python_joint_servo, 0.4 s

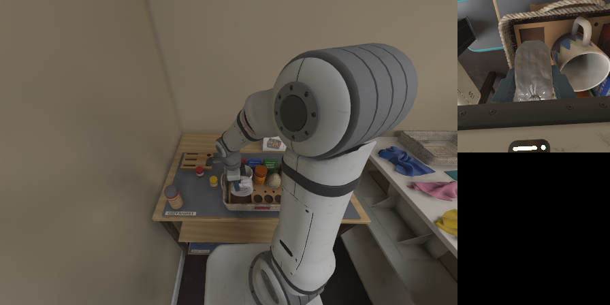R joints -23 9 133 -13 44 -55, 388 98 186, -1 -18 -98, 100 -5 -1, 49. Torso joints 553. Base. Camera 6 148 748, 71 -2 -70, -3 -100 0
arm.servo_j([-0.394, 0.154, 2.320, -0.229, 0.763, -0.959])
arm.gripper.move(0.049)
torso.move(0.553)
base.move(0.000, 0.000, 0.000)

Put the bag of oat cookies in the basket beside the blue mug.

arm.servo_j([-0.395, 0.221, 2.350, -0.258, 0.666, -0.921])
arm.gripper.move(0.040)
